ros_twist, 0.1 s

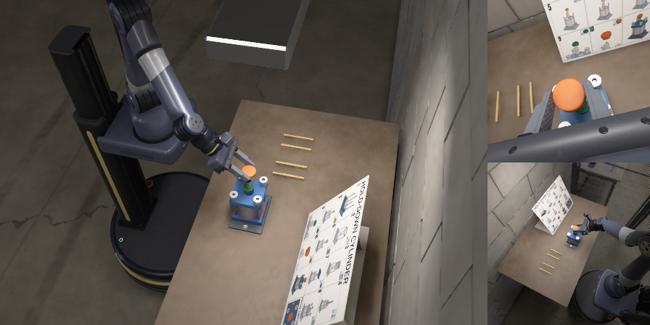R 476 -222 215, 72 1 -69, 1 -100 0, 42. Base. Camera 755 -1036 1345, -21 58 -78, 96 27 -5

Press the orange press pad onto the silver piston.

twist: {linear: {x: -0.002, y: -0.011, z: 0.001}, angular: {x: 0.00, y: 0.00, z: 0.00}}
gripper: {position: 0.030}
cmd_vel: {linear: {x: 0.000, y: 0.000}, angular: {z: 0.00}}
